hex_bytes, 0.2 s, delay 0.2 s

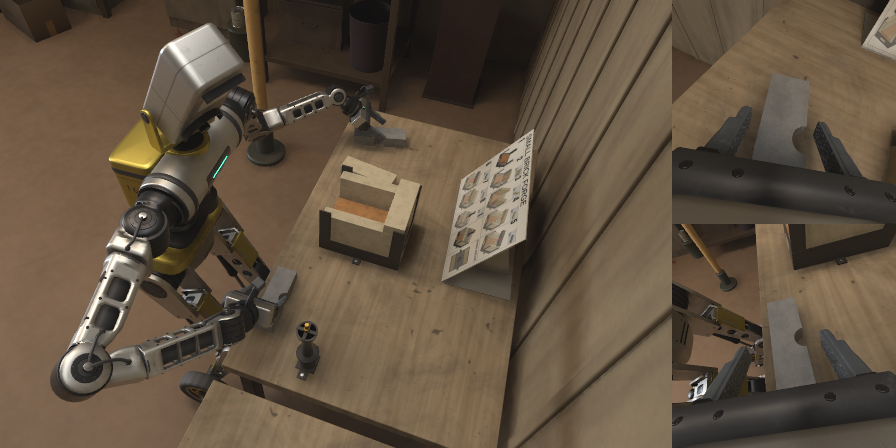R -140 1086 644, 26 62 74, 95 0 -33, 83. L 196 1138 1351, 79 62 -6, -7 0 -100, 75. Base. Camera 1193, 3 78 63, 100 -3 0

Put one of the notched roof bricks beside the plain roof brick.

8008008008008008003EF7F780788C7F17F58055F6800800800
